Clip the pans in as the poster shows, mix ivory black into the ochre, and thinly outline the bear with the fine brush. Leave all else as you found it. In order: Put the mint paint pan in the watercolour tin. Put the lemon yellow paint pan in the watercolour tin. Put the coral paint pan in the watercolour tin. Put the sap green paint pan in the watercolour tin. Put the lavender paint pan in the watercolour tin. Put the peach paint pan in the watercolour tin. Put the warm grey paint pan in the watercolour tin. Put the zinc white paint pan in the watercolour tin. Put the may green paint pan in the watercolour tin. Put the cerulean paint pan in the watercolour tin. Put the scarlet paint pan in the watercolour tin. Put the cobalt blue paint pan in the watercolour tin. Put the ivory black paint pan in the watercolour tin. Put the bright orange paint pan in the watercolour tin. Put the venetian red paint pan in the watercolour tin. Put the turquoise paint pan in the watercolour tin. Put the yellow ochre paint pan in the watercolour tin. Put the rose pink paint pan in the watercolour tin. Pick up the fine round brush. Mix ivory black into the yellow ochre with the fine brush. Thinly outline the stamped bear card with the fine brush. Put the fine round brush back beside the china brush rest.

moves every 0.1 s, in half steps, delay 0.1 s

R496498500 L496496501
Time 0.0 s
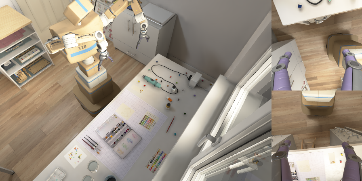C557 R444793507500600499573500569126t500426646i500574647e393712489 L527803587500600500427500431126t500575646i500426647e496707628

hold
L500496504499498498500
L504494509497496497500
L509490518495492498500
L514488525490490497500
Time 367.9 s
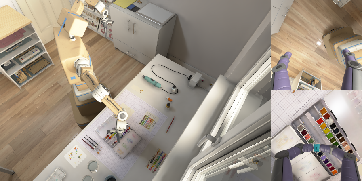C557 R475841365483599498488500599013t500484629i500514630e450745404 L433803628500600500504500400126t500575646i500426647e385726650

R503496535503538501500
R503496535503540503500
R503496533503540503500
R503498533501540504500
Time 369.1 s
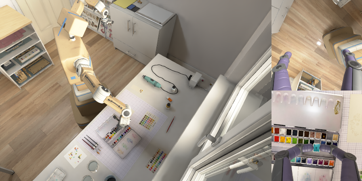C557 R479843385481597516566500575013t500484629i500514630e451750404 L433803628500600500504500400126t500575646i500426647e385726650

hold
R498496501
R498496501500500500500
hold
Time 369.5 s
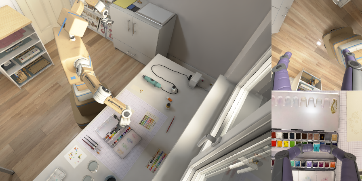C557 R479844386481597518568500573013t500484629i500514630e452751405 L433803628500600500504500400126t500575646i500426647e385726650

hold
hold
hold
R494496502
hold
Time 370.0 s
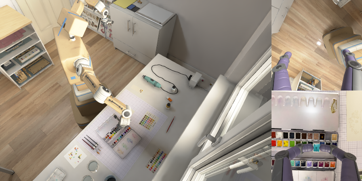C557 R479844385481597518568500573013t500484629i500514630e452750405 L433803628500600500504500400126t500575646i500426647e385726650

R494496502
hold
hold
hold
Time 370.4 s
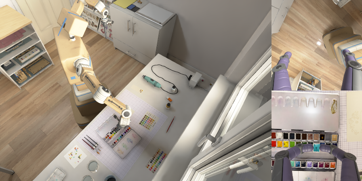C557 R479844386481597518568500573013t500484629i500514630e451751405 L433803628500600500504500400126t500575646i500426647e385726650

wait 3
R496506501
R496514501
R496514501
R496508501
hold
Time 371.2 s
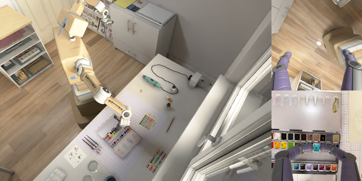C557 R479847386481597518568500573013t500484629i500514630e452752405 L433803628500600500504500400126t500575646i500426647e385726650

hold
R498496501
hold
hold
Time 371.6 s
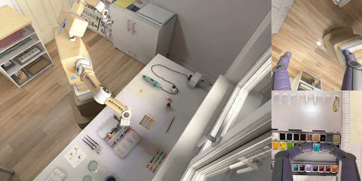C557 R479848386481597518568500573013t500484629i500514630e452752405 L433803628500600500504500400126t500575646i500426647e385726650

R496496501t500501500
Rt500501500i500499500
Rt500499500i500501500
Rt500497500i500503500
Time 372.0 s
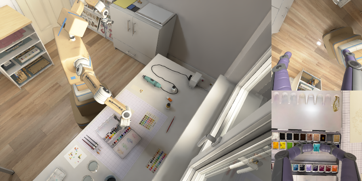C557 R479848385481597518568500573013t500484630i500514631e452752405 L433803628500600500504500400126t500575646i500426647e385726650

hold
hold
Rt500501500
Rt500501500i500501500
hold
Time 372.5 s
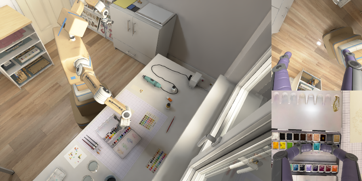C557 R479848385481597518568500573018t500482630i500517631e452752405 L433803628500600500504500400126t500575646i500426647e385726650

hold
R496492501t500501500i500498499
R496490501t500503499i500495498
R496490501t500505500i500495500
R496494500i500496501
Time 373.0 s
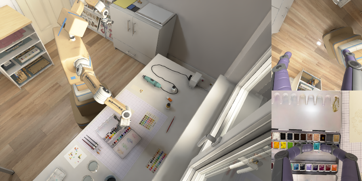C557 R479847385481597518568500573013t500484629i500514630e452752405 L433803628500600500504500400126t500575646i500426647e385726650

Rt500499501i500501501
Rt500500499i500497498
Rt500501500i500499500
Rt500501499i500497499
Rt500504501i500497501
R496494501t500504501i500496501
